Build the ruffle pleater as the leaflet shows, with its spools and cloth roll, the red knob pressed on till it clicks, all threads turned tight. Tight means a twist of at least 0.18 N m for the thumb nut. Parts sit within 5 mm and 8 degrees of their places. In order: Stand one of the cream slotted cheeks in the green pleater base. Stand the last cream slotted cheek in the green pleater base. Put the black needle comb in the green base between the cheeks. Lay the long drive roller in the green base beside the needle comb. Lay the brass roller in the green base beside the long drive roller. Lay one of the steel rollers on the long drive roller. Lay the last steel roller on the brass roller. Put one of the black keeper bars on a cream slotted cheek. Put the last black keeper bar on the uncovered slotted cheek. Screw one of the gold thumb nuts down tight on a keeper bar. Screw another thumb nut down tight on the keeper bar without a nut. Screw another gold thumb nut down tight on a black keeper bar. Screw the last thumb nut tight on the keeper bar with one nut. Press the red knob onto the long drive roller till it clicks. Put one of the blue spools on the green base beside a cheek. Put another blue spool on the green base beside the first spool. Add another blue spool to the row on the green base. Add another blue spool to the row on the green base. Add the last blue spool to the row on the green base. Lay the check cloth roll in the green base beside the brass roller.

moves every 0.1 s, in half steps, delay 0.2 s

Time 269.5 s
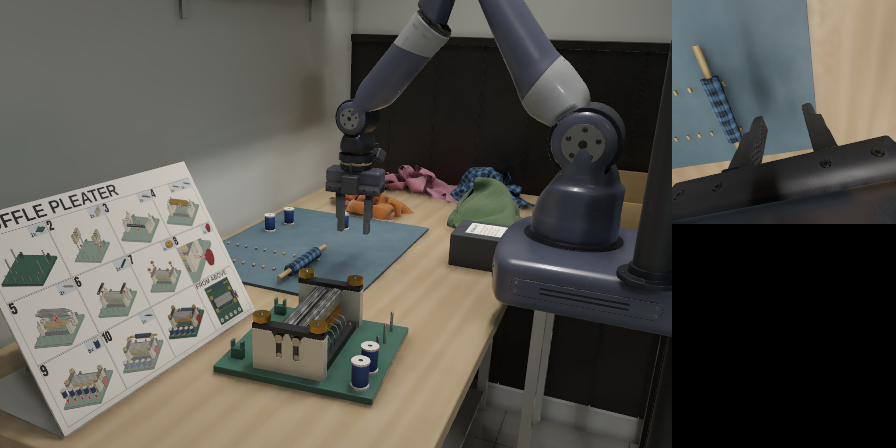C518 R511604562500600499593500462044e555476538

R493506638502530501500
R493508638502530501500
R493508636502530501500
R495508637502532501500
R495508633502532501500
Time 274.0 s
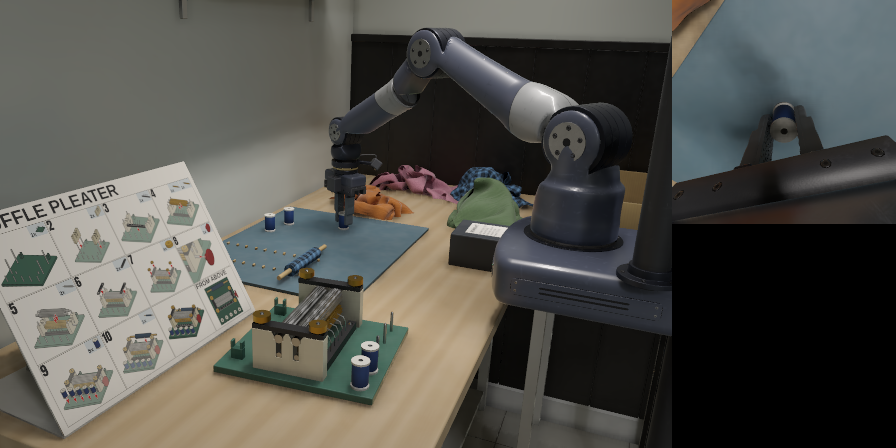C518 R508622629500600500562500421026e553514575

R506454423500482500500
R509464392498474499500
R512474376498470499500
R512476368500468500500
R511478369498470499500
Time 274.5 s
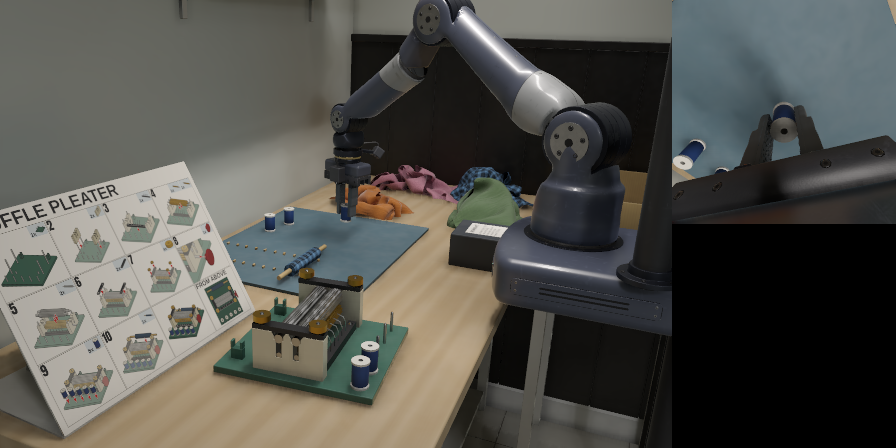C518 R509612607500600500575500434026e554494563

R511478369498470499500
R512478372498468499500
R513478370498468499500
R513480370500470500500
R511478369500470500500
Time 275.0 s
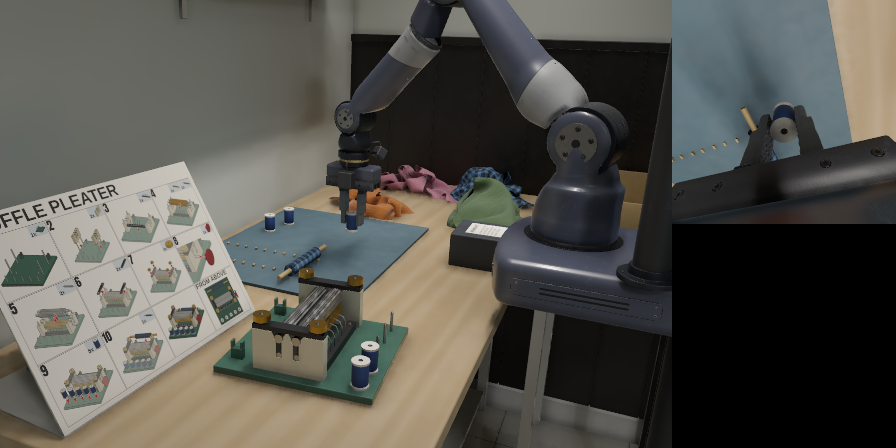C518 R512606571500600500591500459026e555479544

R510478371498470499500
R509480373498468499500
R510480371498468499500
R510478371498470499500
R509478373498470499500
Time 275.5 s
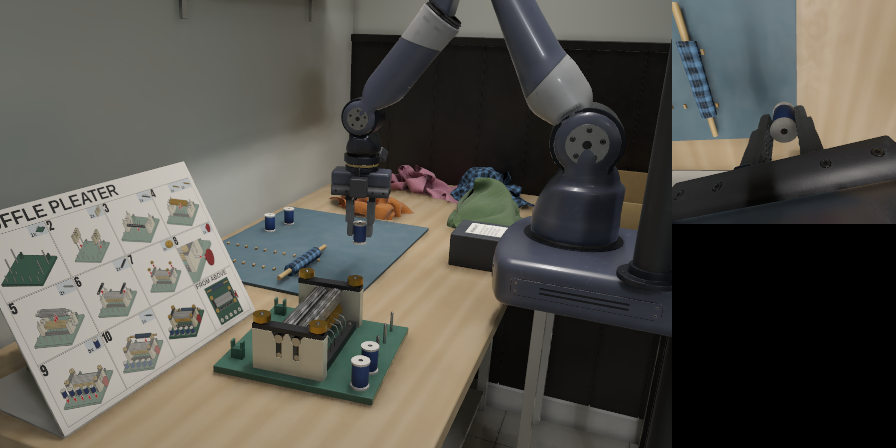C518 R515600535500600501599500487026e558469523

R509480373497470501500
R508480371497468501500
R508478371498468499500
R508478371498468499500
R508484372498468499500
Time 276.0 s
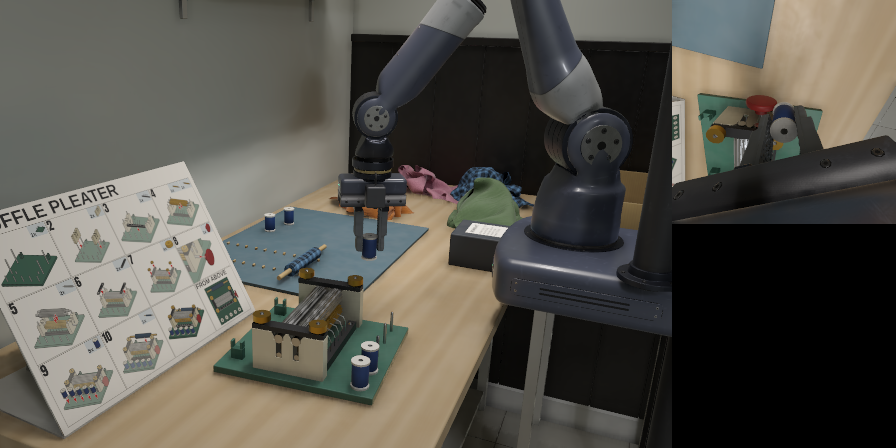C518 R518595500500600501599500517026e564465505

R507492374498468499500
R506514393498472499500
R503538418498480499500
R500556449498490499500
R500566472
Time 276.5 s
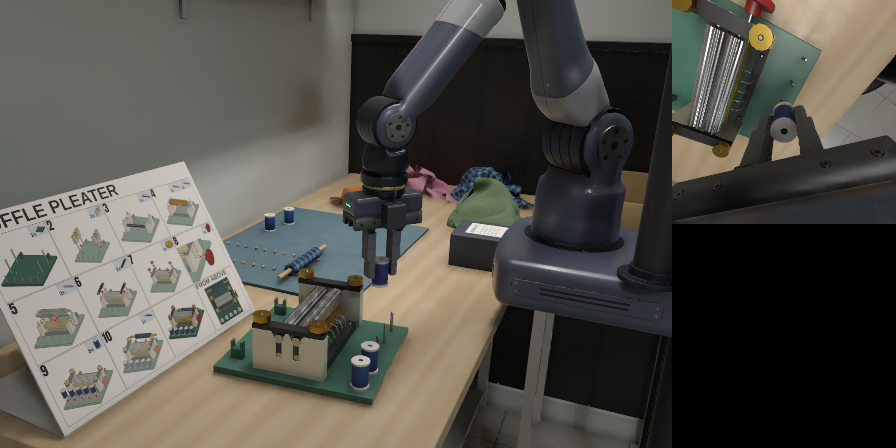C518 R520597469501600501591499542026e563468489

R500560489497500501500
R501544498
R502522501
hold
R499498502
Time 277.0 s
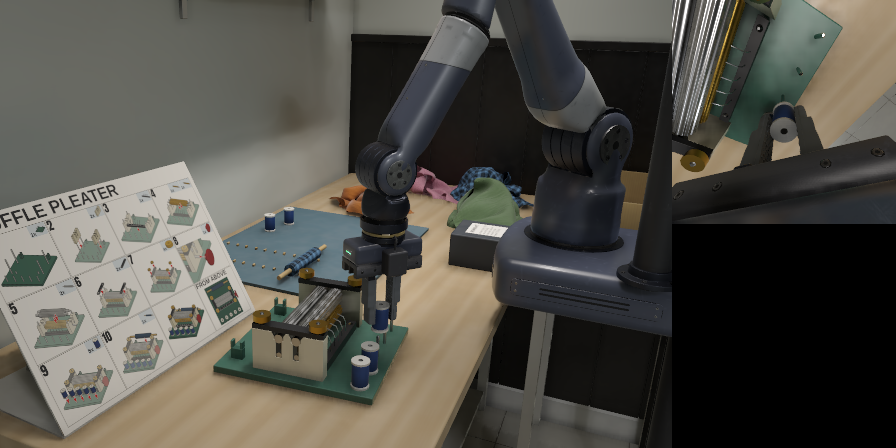C518 R520610465501600500590499544026e554476483

hold
hold
R502500501
hold
R503500503
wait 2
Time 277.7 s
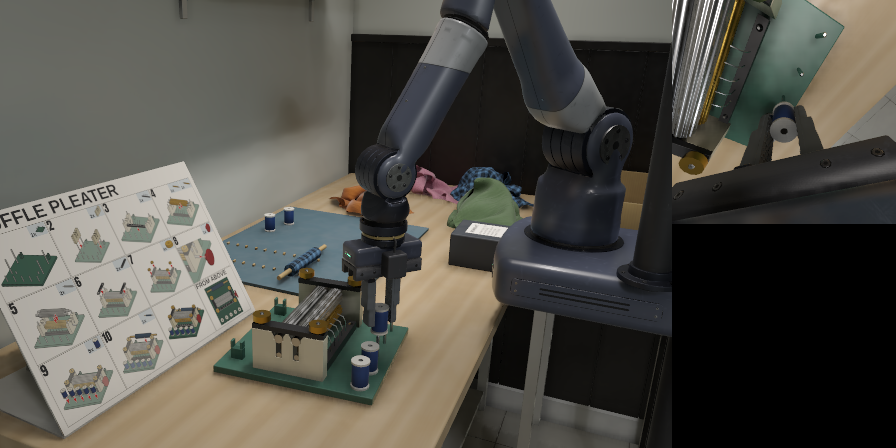C518 R520611465501600500590499544026e554476483

hold
R499502504
R499506504
R499508504
R499508502
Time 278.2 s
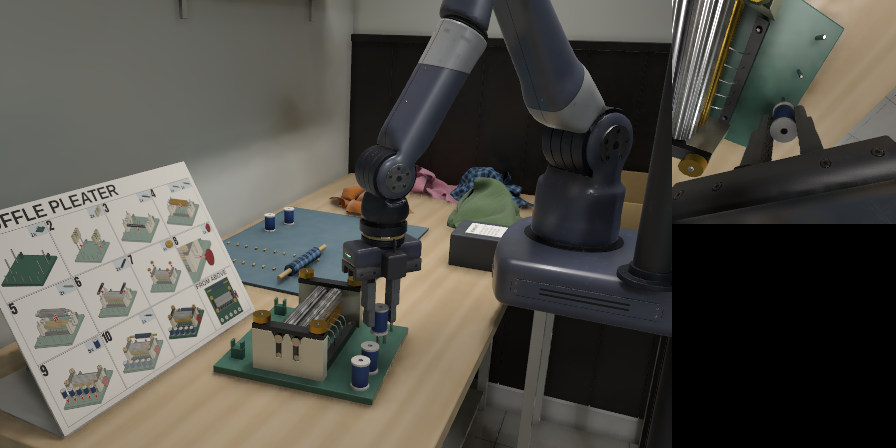C518 R520611466501600500590499544026e554476483

R502508501
R502510501
R502514501
R501518503
R501522503
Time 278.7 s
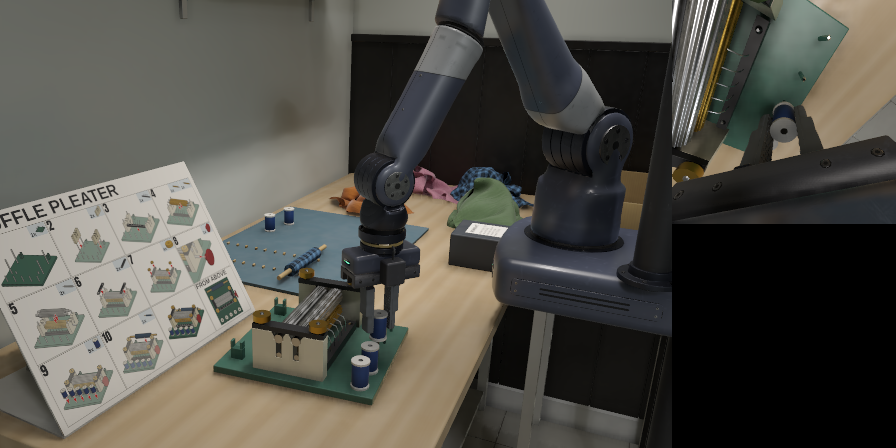C518 R520615466501600500590499544026e551478482

R502524501
R502522501
R502518501
R502512501
R502508501
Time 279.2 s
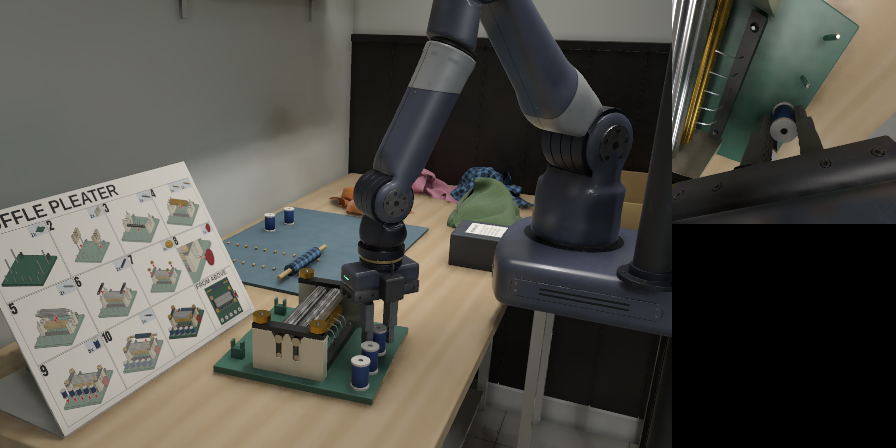C518 R520621466501600500590499544026e547483480

hold
hold
R499500502500500500511
hold
hold
R502498501
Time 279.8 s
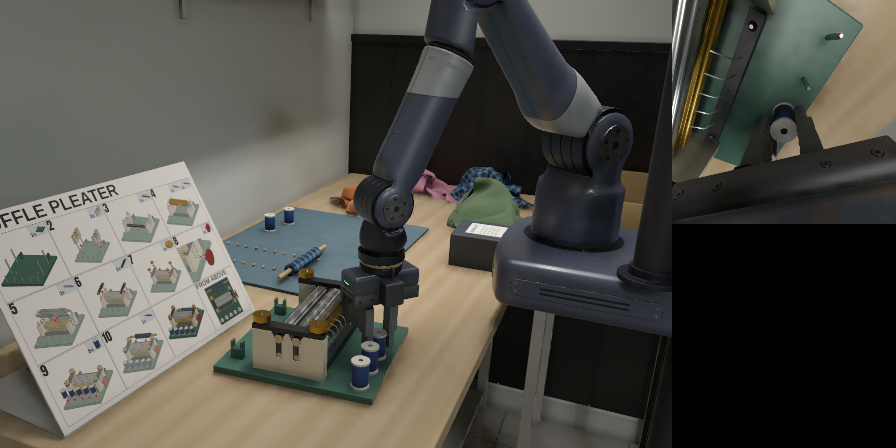C518 R520622466501600500590499544033e547484480

hold
hold
R502480501
R501460503
R502436507
R497420514
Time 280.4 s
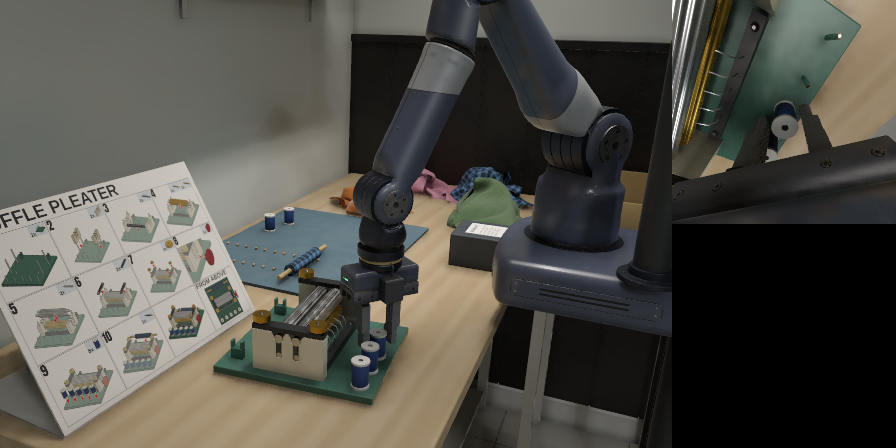C518 R520618466501600500590499544037e549480481

R491414531502500501500
R483422551504502501506
R471448581506504502500
R461474609507506503500
R455496624507508505500
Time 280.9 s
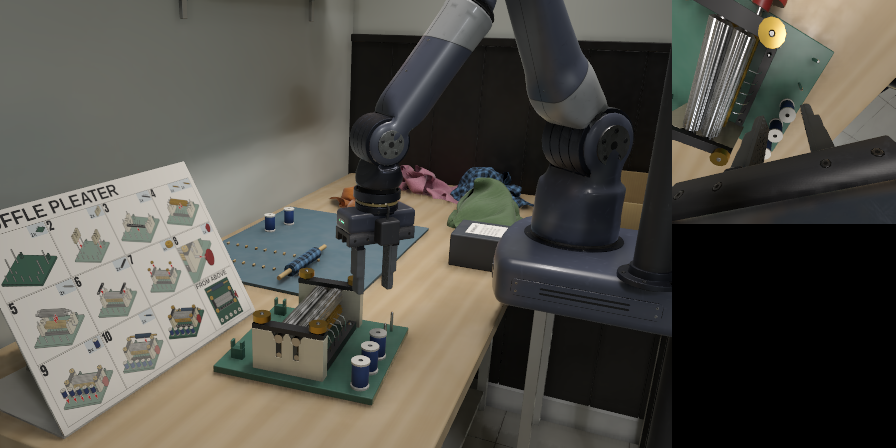C518 R516598478499600502591500542043e561468493

R454506626507508503500
R454510626509508504500
R454510628509508504500
R454510626509508504500
R454510628509506504500
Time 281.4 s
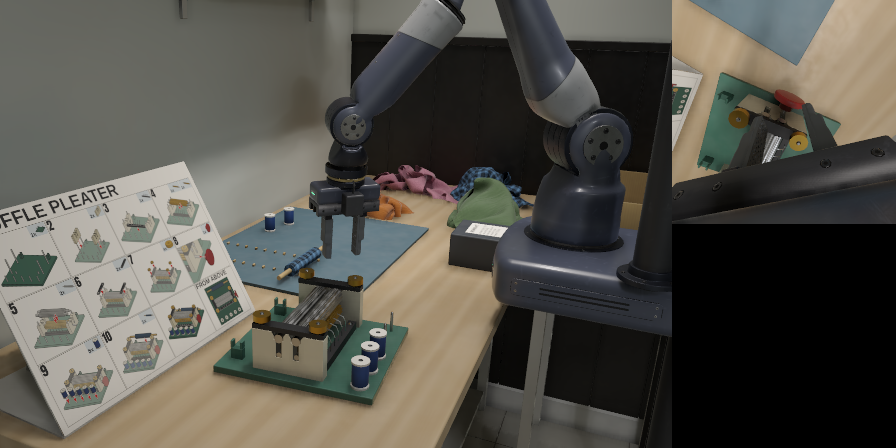C518 R503599512497600509594500535043e554471508

R454510626509506504500
R454510626509508504500
R454510628509508504500
R454510626509506504500
R454510626509508504500
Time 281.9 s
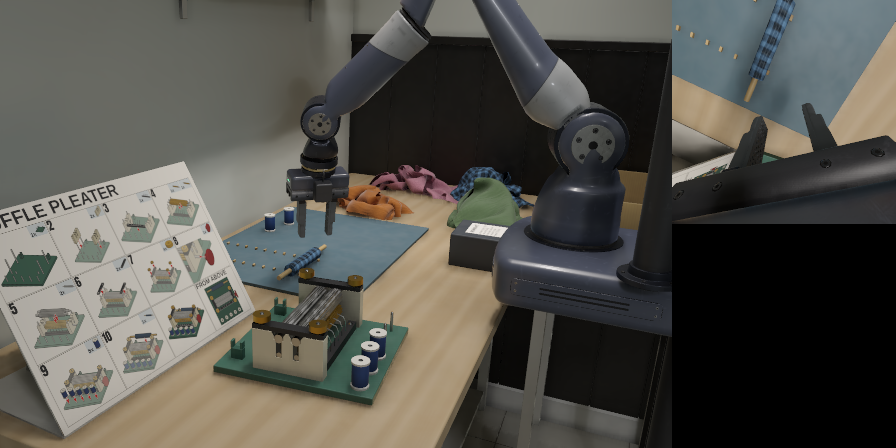C518 R490601546495599516596500529043e547479524

R453510625509508504500
R452510627509506504500
R454510628509506504500
R454510626509508504500
R454510628508508501500
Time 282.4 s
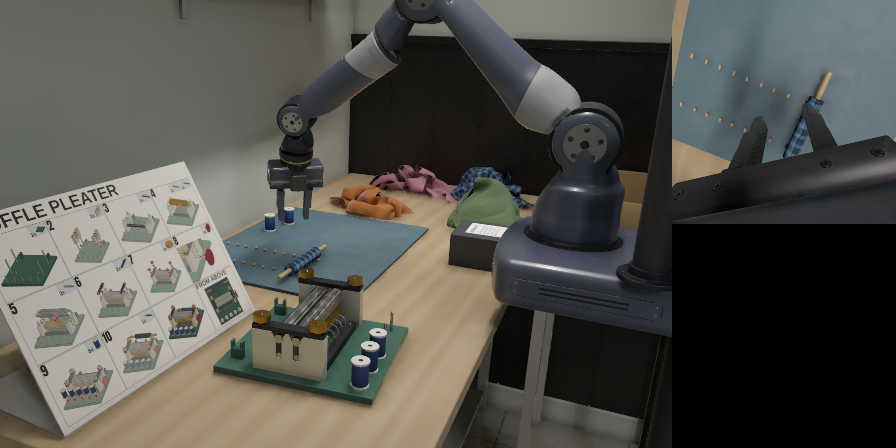C518 R477604581495597524597500522043e540492540

R455510624508506501500
R456512622509506504500
R458516610509506504500
R466520590507506503500
R479526554
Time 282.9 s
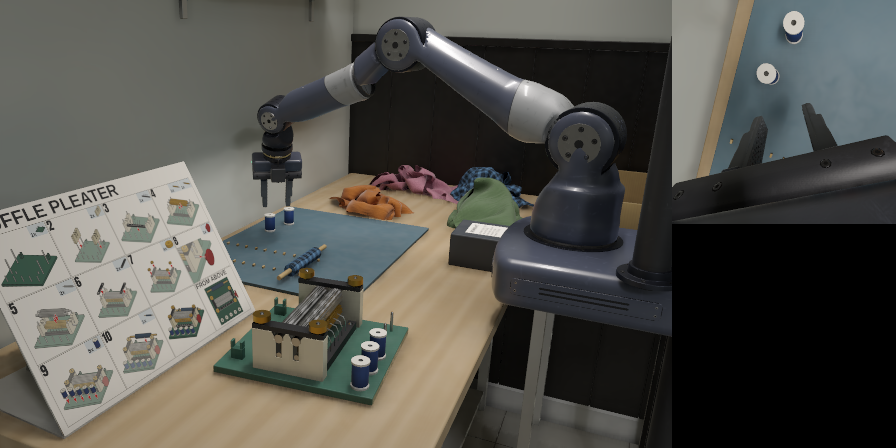C518 R465607614495595531599500516043e534516555

R489530524
R495520507
R499508502502500501500
hold
hold
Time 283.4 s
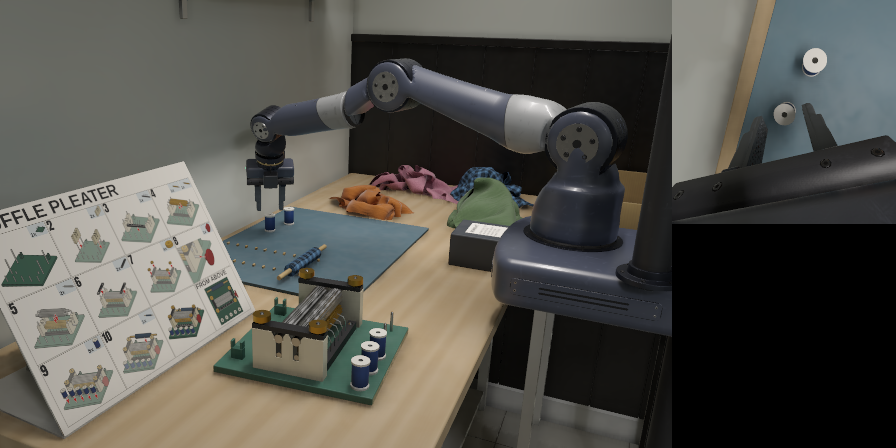C518 R462613622495594533599500514043e532530559

hold
hold
R501496498
R501496496
hold
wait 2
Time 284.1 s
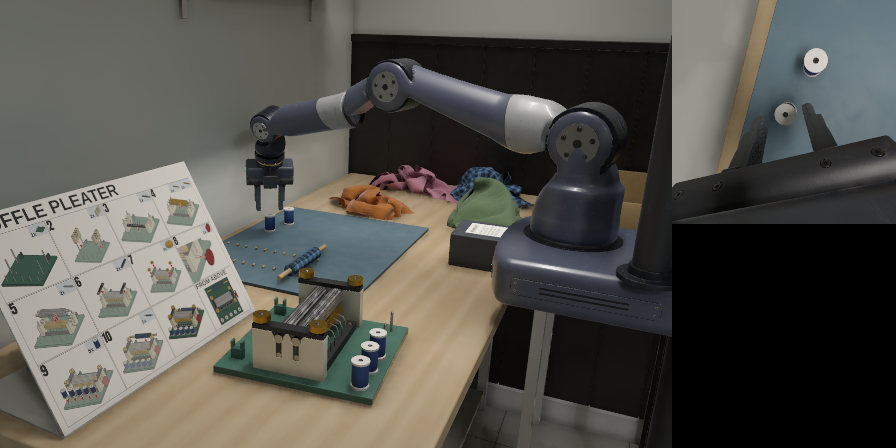C518 R462613621495594533599500514043e532529559

R501510503
R501524503
R501534503
R502536501
R502530501
R503520499
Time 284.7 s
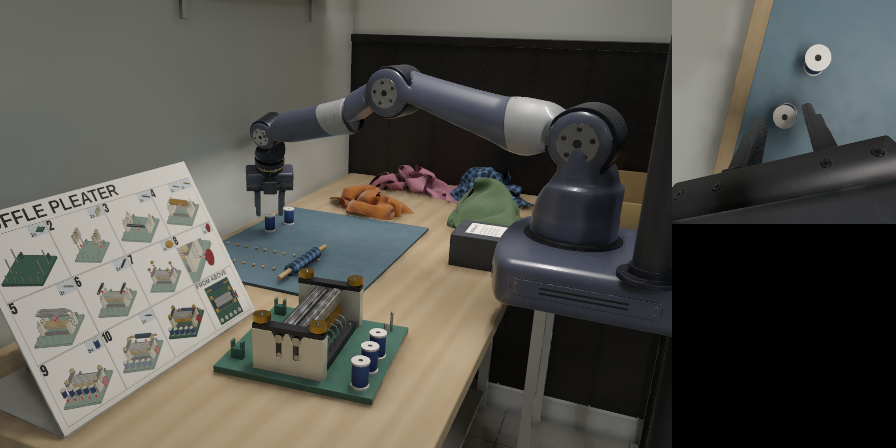C518 R461618622495594533599500514043e531535559

R503510499
hold
hold
R503496499500500500494
hold
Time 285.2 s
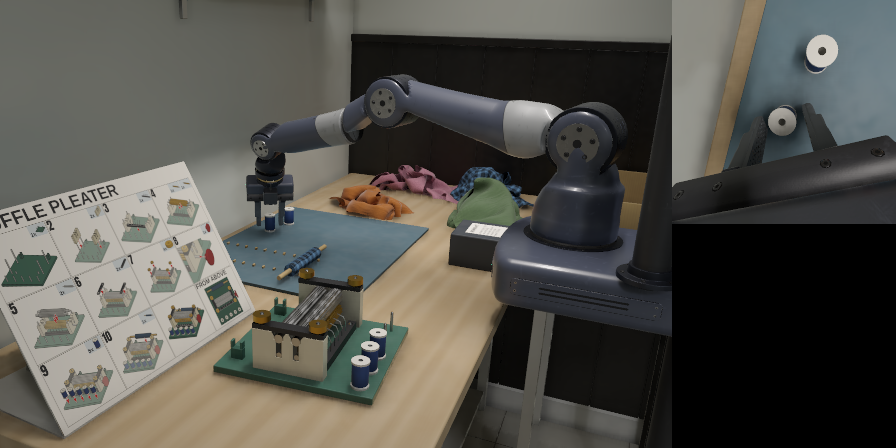C518 R462623622495594533599500514043e531537559

R502498501500500500494
R502500501500500500494
hold
R501498498500500500494
hold
